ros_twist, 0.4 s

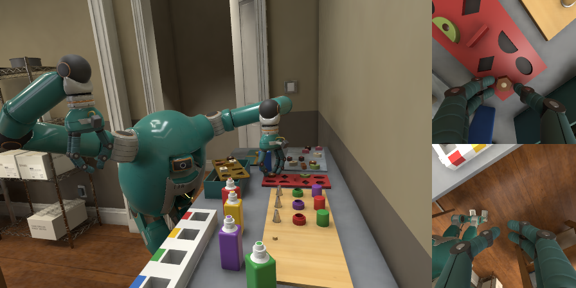R 332 -410 196, 0 0 -100, 11 -99 0, 12, tips 0 -15 145, 12 14 146, -12 14 147. L 463 162 31, 0 -1 -100, -24 -97 1, 31, tips 0 25 145, 12 -24 147, -12 -24 147. Base. Camera 1017 -602 378, -72 65 -23, 68 73 -9

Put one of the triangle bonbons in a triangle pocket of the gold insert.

right_twist: {linear: {x: 0.000, y: 0.000, z: 0.000}, angular: {x: 0.00, y: 0.00, z: 0.00}}
right_gripper: {position: 0.012}
right_thumb: {thumb_x: 0.000, thumb_y: 0.000, thumb_z: 0.000}
right_index: {index_x: 0.000, index_y: 0.000, index_z: 0.000}
right_middle: {middle_x: 0.000, middle_y: 0.000, middle_z: 0.000}
left_twist: {linear: {x: -0.004, y: 0.021, z: 0.145}, angular: {x: 0.00, y: 0.00, z: 0.02}}
left_gripper: {position: 0.031}
left_thumb: {thumb_x: 0.000, thumb_y: 0.000, thumb_z: 0.000}
left_index: {index_x: 0.000, index_y: 0.000, index_z: 0.000}
left_middle: {middle_x: 0.000, middle_y: 0.000, middle_z: 0.000}
cmd_vel: {linear: {x: 0.000, y: 0.000}, angular: {z: 0.000}}
